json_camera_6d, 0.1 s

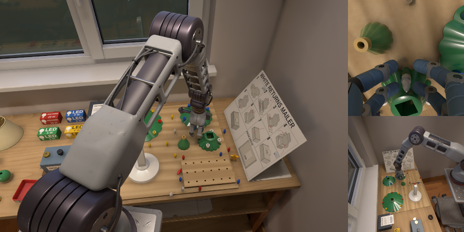R 109 75 1087, 2 69 73, 28 -70 66, 20, tips 18 -18 146, 18 18 147, -18 17 146, -18 -17 146. Base. Camera 908, -2 -69 -73
{"arm": {"position": [0.109, 0.075, 1.087], "rotation": [-0.961, -0.188, 0.202, 0.276, -0.703, 0.655], "gripper": 0.020, "thumb": [0.018, -0.018, 0.146], "index": [0.018, 0.018, 0.147], "middle": [-0.018, 0.017, 0.146], "ring": [-0.018, -0.017, 0.146]}, "base": [0.000, 0.000, 0.000]}

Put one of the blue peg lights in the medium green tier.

{"arm": {"position": [0.108, 0.066, 1.076], "rotation": [-0.933, -0.244, 0.265, 0.358, -0.701, 0.617], "gripper": 0.023, "thumb": [0.018, -0.019, 0.147], "index": [0.018, 0.020, 0.147], "middle": [-0.018, 0.019, 0.146], "ring": [-0.018, -0.019, 0.146]}, "base": [0.000, 0.000, 0.000]}
